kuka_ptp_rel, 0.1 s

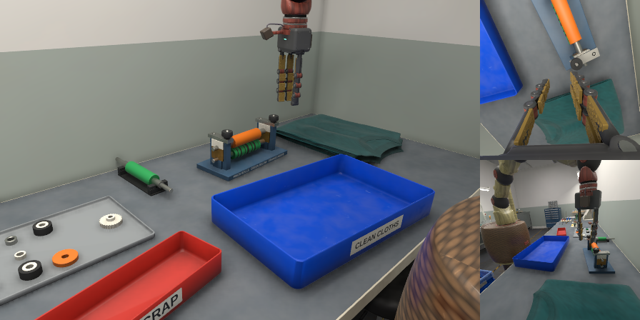R joints 21 47 13 56 0 63 83, 749 -280 188, -1 0 -100, 97 -25 -1, 40. Torso joints 246. Base. Camera 28 470 434, 72 -58 -39, -62 -79 2

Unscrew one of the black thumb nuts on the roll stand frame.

PTP_REL {A1 -0.30, A2 1.90, A3 -0.85, A4 -2.14, A5 0.07, A6 1.13, A7 2.62}
